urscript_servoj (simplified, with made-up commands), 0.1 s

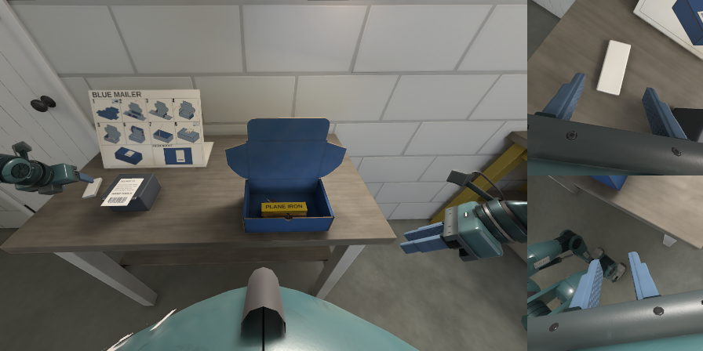R joints 56 106 -69 132 114 -53 -25, 304 -312 979, 19 49 -85, 69 -68 -24, 33. L joints 67 77 -81 72 74 -40 26, 539 614 919, 57 21 -80, 38 -93 2, 72. Torso joints 417. Base. Head 0 43. Camera 112 0 1350, 73 0 -68, 0 -100 0
right: servoj([0.9713, 1.8426, -1.2052, 2.3026, 1.9817, -0.9187, -0.4371])
right: rq_move(178)
left: servoj([1.1733, 1.3406, -1.4207, 1.2647, 1.2962, -0.7044, 0.4560])
left: rq_move(88)
set_torso([0.417])
set_base([0.000, 0.000, 0.0000])
set_head([-0.0012, 0.7499])

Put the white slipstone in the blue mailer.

right: servoj([0.9716, 1.8438, -1.2057, 2.3031, 1.9825, -0.9182, -0.4383])
left: servoj([1.1456, 1.2091, -1.4022, 1.0311, 1.4298, -0.6567, 0.2427])
left: rq_move(92)
set_base([0.000, 0.000, -0.0001])
set_head([0.0002, 0.7495])
